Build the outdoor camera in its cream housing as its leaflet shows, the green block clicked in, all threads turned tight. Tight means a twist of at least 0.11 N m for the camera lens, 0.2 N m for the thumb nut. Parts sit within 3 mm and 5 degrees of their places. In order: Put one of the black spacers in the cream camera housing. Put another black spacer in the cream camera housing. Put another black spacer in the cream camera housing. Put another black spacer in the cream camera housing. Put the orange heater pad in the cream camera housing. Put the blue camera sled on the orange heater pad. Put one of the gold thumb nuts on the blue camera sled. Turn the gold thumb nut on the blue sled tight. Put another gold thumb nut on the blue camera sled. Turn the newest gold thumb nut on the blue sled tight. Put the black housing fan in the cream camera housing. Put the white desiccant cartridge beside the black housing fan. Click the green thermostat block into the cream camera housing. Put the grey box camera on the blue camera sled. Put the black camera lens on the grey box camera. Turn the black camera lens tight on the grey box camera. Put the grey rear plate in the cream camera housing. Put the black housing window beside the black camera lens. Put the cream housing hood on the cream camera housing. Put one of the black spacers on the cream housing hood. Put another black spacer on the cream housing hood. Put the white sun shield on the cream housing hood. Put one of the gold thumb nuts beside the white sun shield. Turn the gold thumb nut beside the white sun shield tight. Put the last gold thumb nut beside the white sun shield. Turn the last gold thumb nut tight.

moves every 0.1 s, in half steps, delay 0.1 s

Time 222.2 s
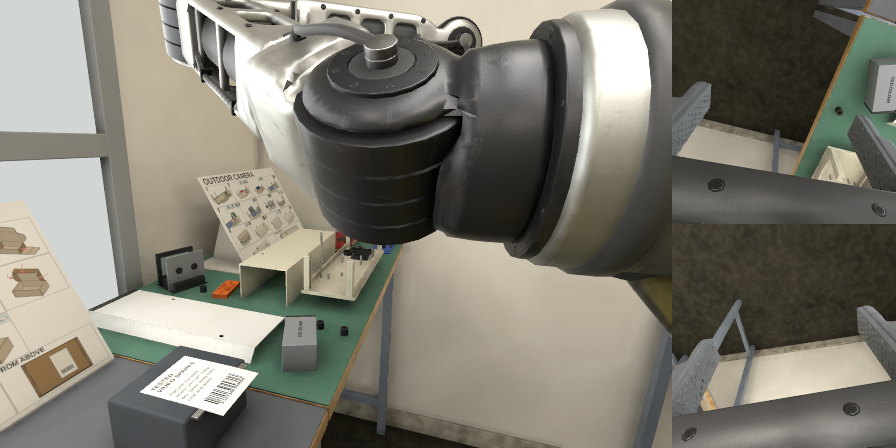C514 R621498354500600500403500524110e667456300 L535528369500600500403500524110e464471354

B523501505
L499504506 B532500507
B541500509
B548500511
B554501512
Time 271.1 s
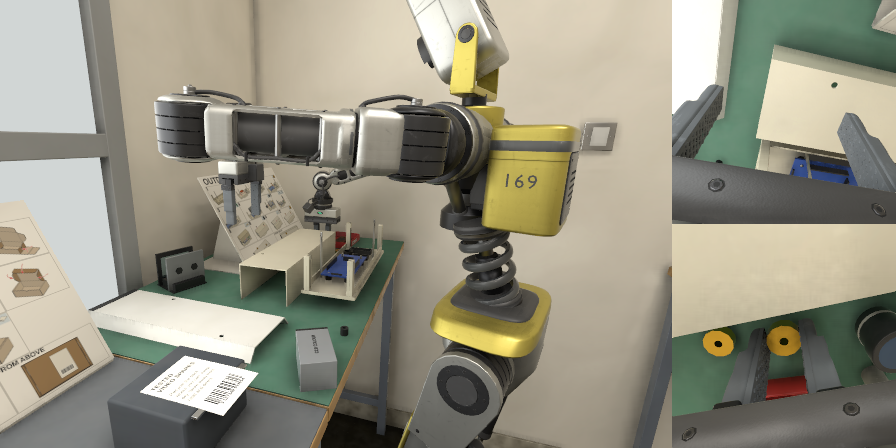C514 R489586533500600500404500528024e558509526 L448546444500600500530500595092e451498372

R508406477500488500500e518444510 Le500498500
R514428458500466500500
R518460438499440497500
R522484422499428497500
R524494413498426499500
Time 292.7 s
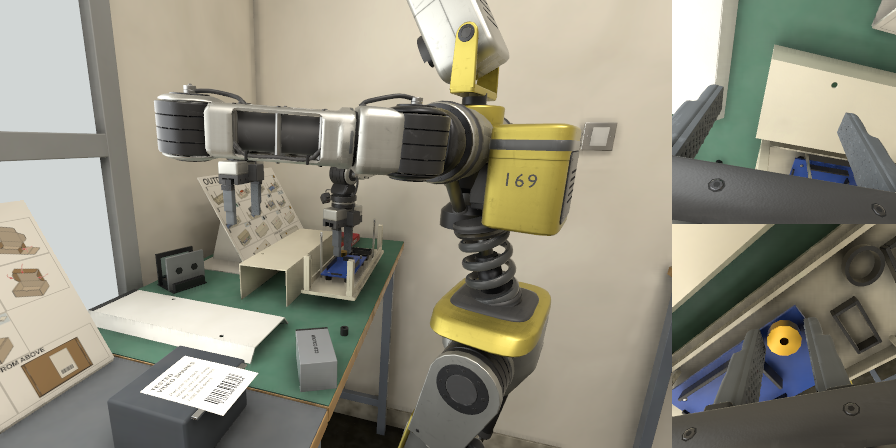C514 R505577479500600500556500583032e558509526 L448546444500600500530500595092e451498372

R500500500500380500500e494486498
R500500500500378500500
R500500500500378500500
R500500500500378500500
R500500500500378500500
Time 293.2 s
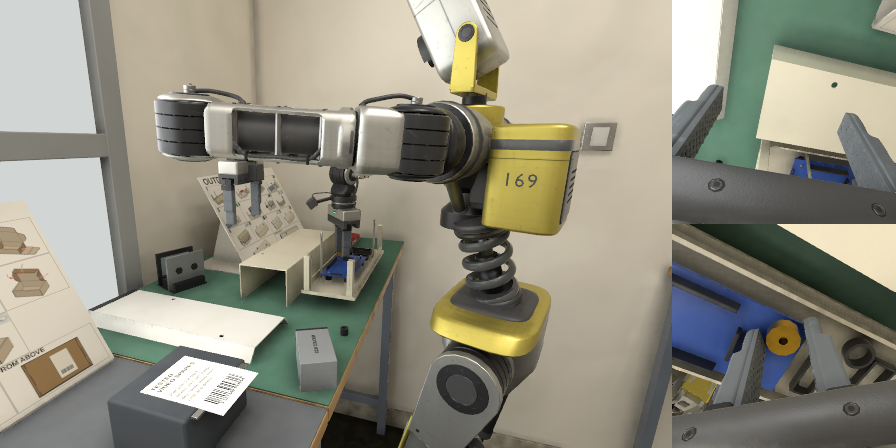C514 R505577479500600500451500587032e557506526 L448546444500600500530500595092e451498372

R500500500500378500500
R502500501500378500500e496484498
R502500501500378500500
R500500500500380500500
R500500500500380500500
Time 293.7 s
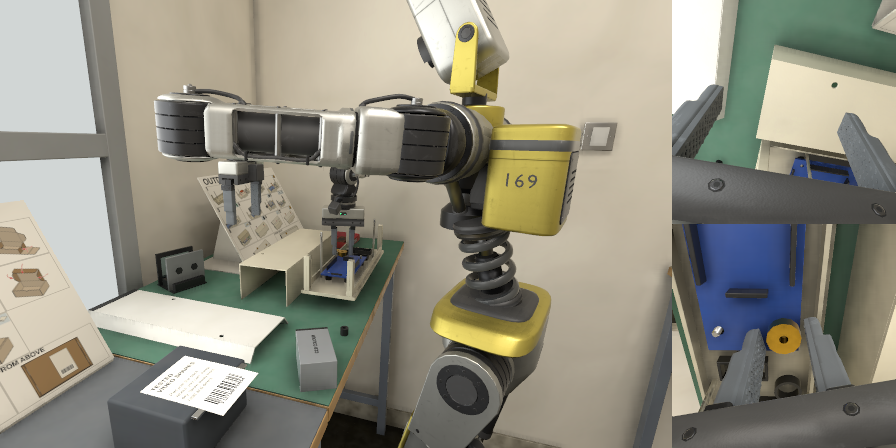C514 R505577479500600500400500495032e556503526 L448546444500600500530500595092e451498372

R500500500500378500500
R500500500500378500500
R500500500501378498500
R500500500501378498500e494490499
R500500500500378500500
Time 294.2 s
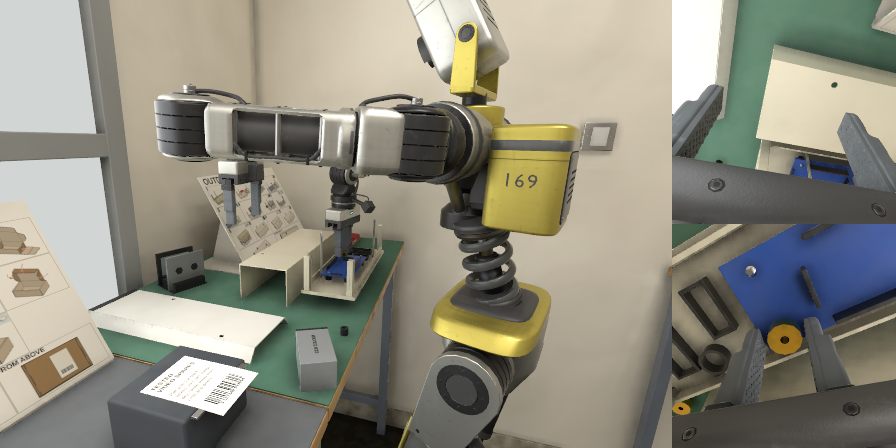C514 R505577479500600500460500408032e556503526 L448546444500600500530500595092e451498372

R498500499500394500484
R500500500500478500500
R500500500500566500500
R500500500500612500500e501500503
R500498500500622500500
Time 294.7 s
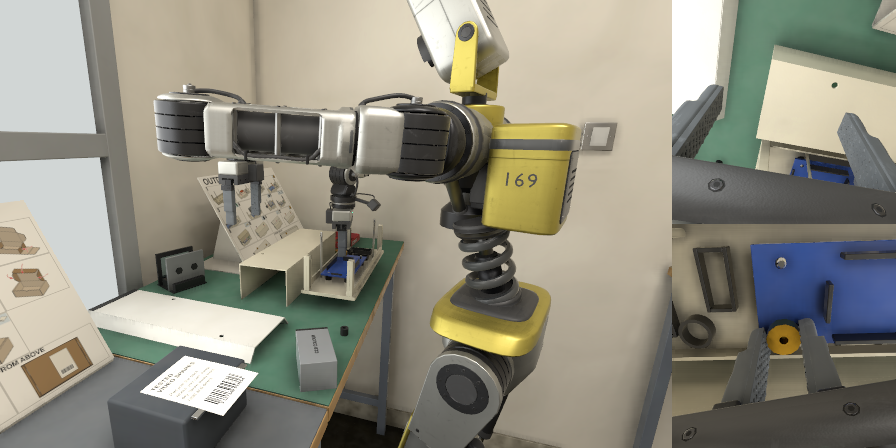C514 R505577479500600500490500401025e556502526 L448546444500600500530500595092e451498372

R500498500502622501500
R500498500502622501500
R500498500500622500500
R500498500500622500500
R500498500500622500500e500500500
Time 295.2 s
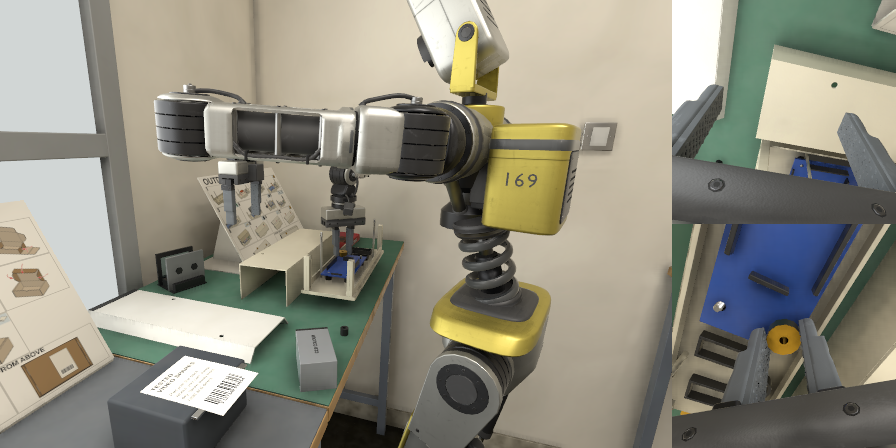C514 R505577479500600500403500475025e556504526 L448546444500600500530500595092e451498372

R500498500500622500500
R500498500500622500500
R500498500502622501500
R500498500502622501500
R500498500500622500500
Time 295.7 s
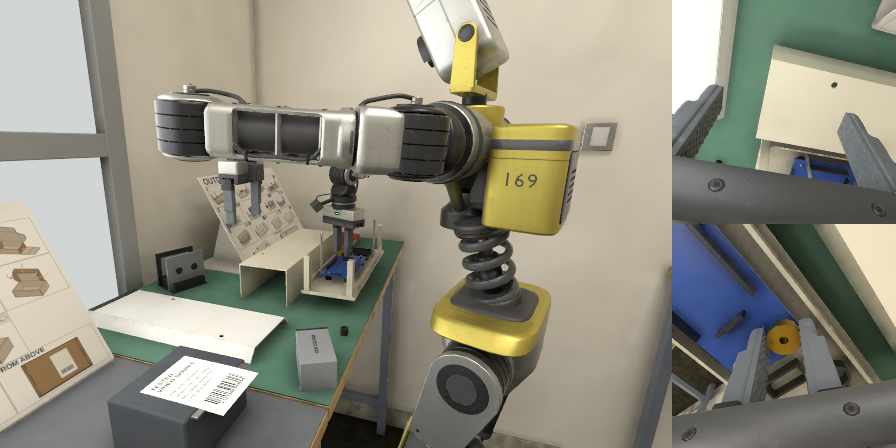C514 R505577479500600500427500568025e557505526 L448546444500600500530500595092e451498372

R500498500499622502500
R500498500501620503500e504506502
R499498502502620501500
R499498502500622500500
R499498502500622500500e502504501
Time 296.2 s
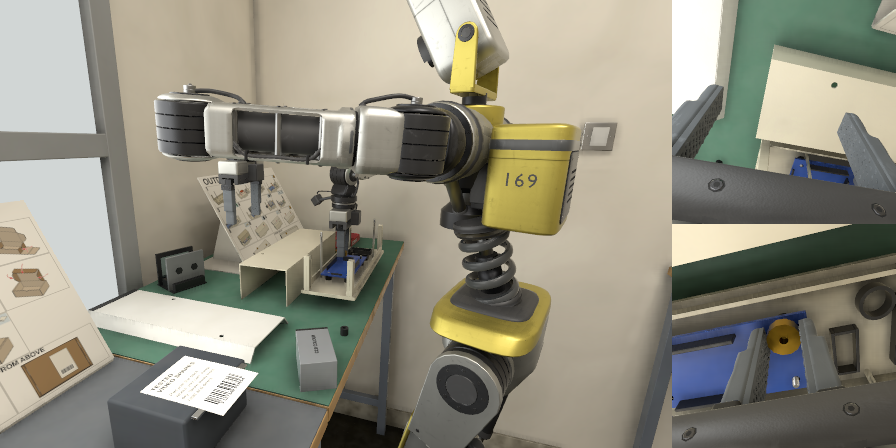C514 R505577479500600500538500592025e557508526 L448546444500600500530500595092e451498372

R499498502500622500500
R499498502500622500500
R499498502500622500500
R499498502500622500500
R500498500500616500500
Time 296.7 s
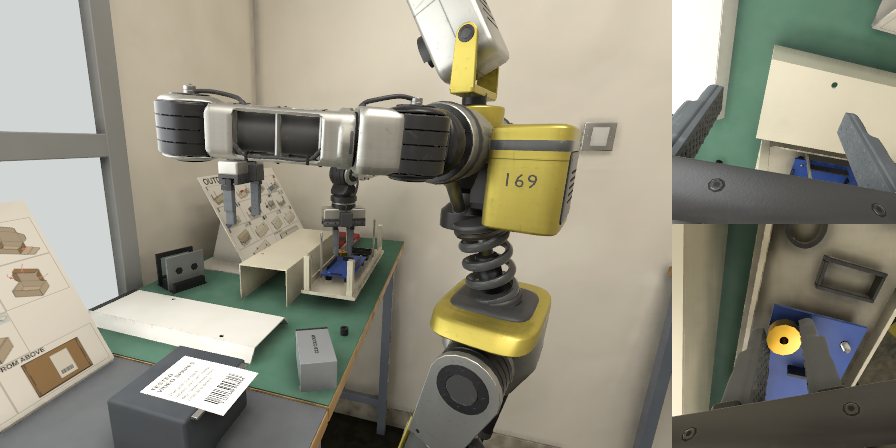C514 R505577479500600500600500507025e558511526 L448546444500600500530500595092e451498372

R501498498500574500500
R498498499500528500500
hold
hold
R498498499500454500510e499488502
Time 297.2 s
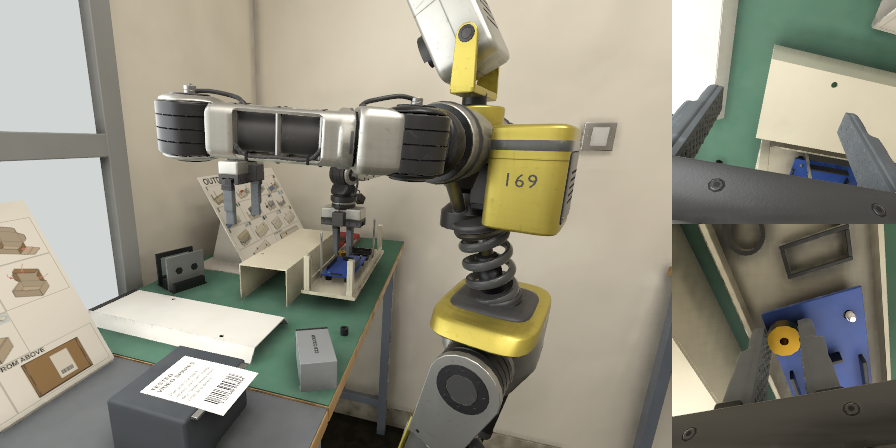C514 R505577479500600500593500464023e558513526 L448546444500600500530500595092e451498372

R498498499500408500509
R501500498500386500500
R502502501500386500500
R502502501500386500500e499484502
R500500500500384500500
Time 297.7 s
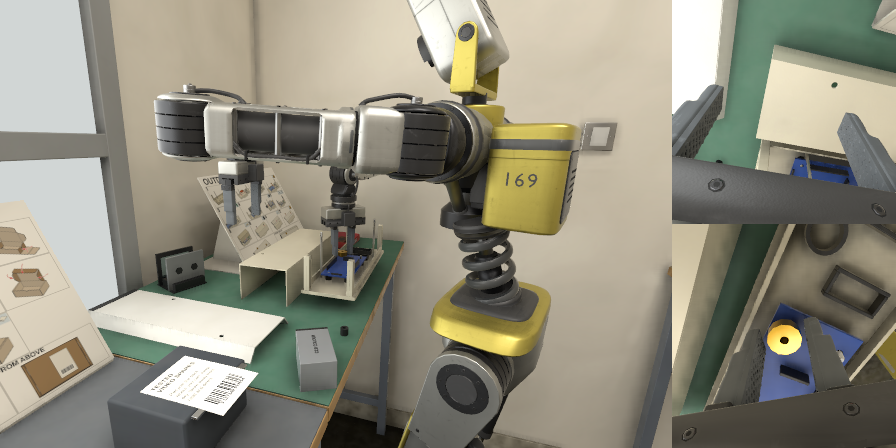C514 R505577479500600500589500546032e558510526 L448546444500600500530500595092e451498372

R500500500500384500500
R500500500500384500500
R500500500500386500500
R500500500500386500500
R500500500500384500500
